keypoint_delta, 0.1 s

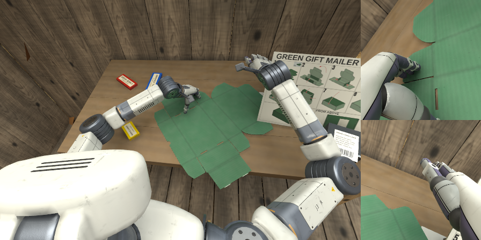R 237 556 617, -13 94 33, 30 -28 91, 29, tips 56 104 74, 27 143 97, 5 153 102, -18 145 97, -41 124 84. L -15 718 642, 4 100 2, -65 4 -76, 96, tips 21 10 123, 21 -106 124, 4 -107 125, -12 -107 122, -28 -104 102. Base. Camera 1533, -8 80 60, 100 10 0

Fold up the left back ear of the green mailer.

R518505500492498504499499502t500500500i500500500m500500500r500500500l486497498 L496531504497495503484504489t492498500i500500499m498513503r500500500l500499500 B500500500
